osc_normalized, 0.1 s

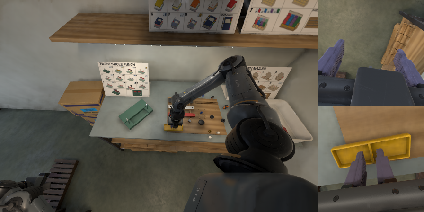R 280 -366 48, 0 0 -100, -84 -54 0, 22. L 603 303 151, 0 0 -100, 58 -82 0, 94. Base. Camera 200 -57 813, 30 -44 -85, -82 -57 0

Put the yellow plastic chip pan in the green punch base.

[-0.001, 0.000, -0.038, 0.000, 0.000, 0.000, 0.53, 0.000, 0.000, 0.000, 0.000, 0.000, 0.000, -1.00, 0.000, 0.000, 0.000]
